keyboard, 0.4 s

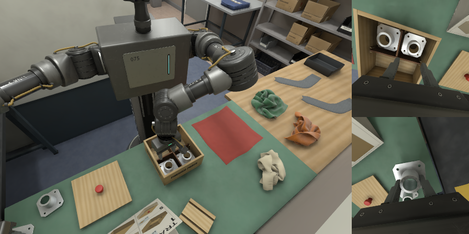R -494 679 45, 0 100 1, -95 1 -30, 47. L -15 669 353, 0 100 0, -82 1 -57, 55. Base. Camera 1639, 3 77 64, 100 -4 0

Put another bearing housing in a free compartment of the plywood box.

R> r1 w2 x10 L> w1 B -99 0 0.0
